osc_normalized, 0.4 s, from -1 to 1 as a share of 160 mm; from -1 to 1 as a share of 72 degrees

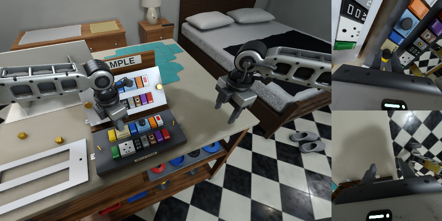R 420 -261 117, 1 0 -100, -96 -26 -1, 62. L 447 111 81, 0 0 -100, -82 -57 0, 25. Base. Head -8 48. Camera 118 -11 505, 66 -9 -75, -14 -99 0

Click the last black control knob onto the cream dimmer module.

[0.000, 0.000, 0.000, 0.000, 0.000, 0.000, -0.12, 0.005, -0.022, -0.015, -0.003, 0.003, 0.000, 1.00, 0.000, 0.000, 0.000, 0.000, 0.000]
